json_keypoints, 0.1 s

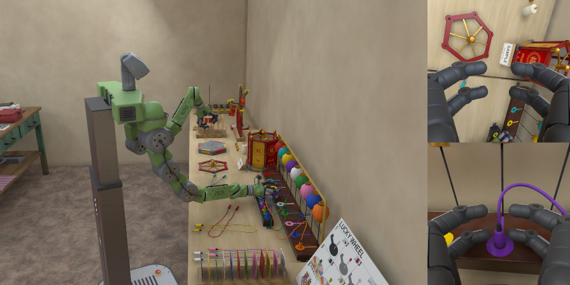R 760 -192 63, 96 -27 -5, -27 -96 -1, 24, tips 18 -20 131, 18 20 131, -18 20 131, -18 -20 131. L 597 357 298, 49 16 -86, 87 -11 48, 28, tips 18 22 131, 18 -22 131, -18 -22 131, -18 22 131. Base. Camera -333 -1738 1019, 39 85 -34, 91 -42 0
{"right": {"points": [644.7, -159.3, 69.2, 766.0, -171.0, 63.4, 753.9, -213.4, 63.0], "thumb": [18.5, -20.3, 131.1], "index": [18.4, 19.8, 130.6], "middle": [-18.4, 19.9, 130.8], "ring": [-18.4, -20.0, 130.9]}, "left": {"points": [537.7, 338.3, 400.9, 617.5, 354.4, 309.6, 575.6, 359.7, 286.5], "thumb": [18.4, 22.0, 130.6], "index": [18.4, -22.1, 130.9], "middle": [-18.4, -22.1, 130.9], "ring": [-18.4, 22.1, 130.9]}, "base": [0.0, 0.0, 0.000]}

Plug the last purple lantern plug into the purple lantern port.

{"right": {"points": [638.7, -157.4, 69.3, 759.7, -170.6, 64.4, 748.2, -210.4, 64.0], "thumb": [18.4, -18.4, 131.0], "index": [18.4, 18.6, 130.1], "middle": [-18.4, 19.2, 130.2], "ring": [-18.4, -18.5, 130.8]}, "left": {"points": [537.9, 338.2, 400.7, 617.9, 354.4, 309.5, 575.7, 359.7, 286.2], "thumb": [18.4, 22.1, 131.1], "index": [18.4, -22.0, 131.0], "middle": [-18.4, -22.0, 131.0], "ring": [-18.4, 21.9, 131.2]}, "base": [0.1, 0.1, 0.000]}
